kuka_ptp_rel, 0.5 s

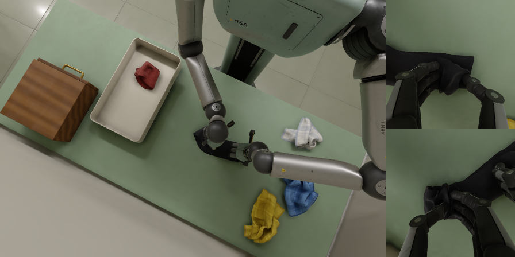R joints 6 0 -46 100 17 -105 -36, 390 27 823, -1 0 -100, 42 91 -1, 4, tips 0 -11 145, 23 10 146, 0 11 147, -23 10 146. L joints 72 40 -113 109 -60 -24 76, 390 179 800, 1 -2 -100, -17 98 -3, 46, tips 0 33 145, 23 -31 147, 0 -31 146, -23 -31 147. Torso joints 825. Base. Camera 508 -5 1783, -12 -6 -99, -46 89 0

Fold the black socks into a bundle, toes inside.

R: PTP_REL {A1 0.21, A2 -0.59, A3 -0.01, A4 -1.47, A5 -0.35, A6 0.78, A7 -0.40}
R: GRIP(0.0)
R: SET_index({index_x 0.0, index_y 0.1, index_z 1.1})
L: GRIP(47.6)
L: SET_thumb({thumb_x 0.0, thumb_y -1.1, thumb_z 0.0})
L: SET_ring({ring_x 0.0, ring_y -0.1, ring_z -1.4})
